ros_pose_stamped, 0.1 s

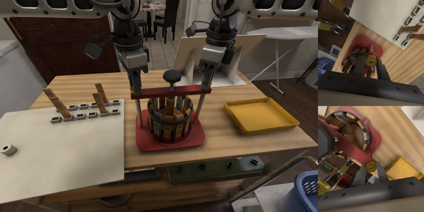R 489 -109 221, 0 0 -100, 90 -44 0, 30. L 442 109 221, 1 -1 -100, 84 54 0, 31. Base. Head 5 44. Camera 121 7 462, 71 7 -70, 10 -100 0
right_pose: {position: {x: 0.4886, y: -0.1091, z: 0.2214}, orientation: {x: 0.848, y: 0.531, z: -0.003, w: 0.001}}
right_gripper: {position: 0.0301}
left_pose: {position: {x: 0.4416, y: 0.1092, z: 0.2214}, orientation: {x: 0.481, y: 0.877, z: -0.001, w: 0.004}}
left_gripper: {position: 0.0309}
base: {forward: 0.0000, left: 0.0000, turn_left: 0.000}
head: {pan: 0.096, tilt: 0.770}

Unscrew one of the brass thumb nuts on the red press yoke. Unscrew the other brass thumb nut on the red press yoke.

right_pose: {position: {x: 0.4892, y: -0.1078, z: 0.2211}, orientation: {x: 0.700, y: 0.714, z: 0.000, w: -0.003}}
right_gripper: {position: 0.0204}
left_pose: {position: {x: 0.4405, y: 0.1110, z: 0.2214}, orientation: {x: 0.263, y: 0.965, z: 0.001, w: -0.002}}
left_gripper: {position: 0.0002}
base: {forward: -0.0001, left: 0.0000, turn_left: 0.000}
head: {pan: 0.098, tilt: 0.770}
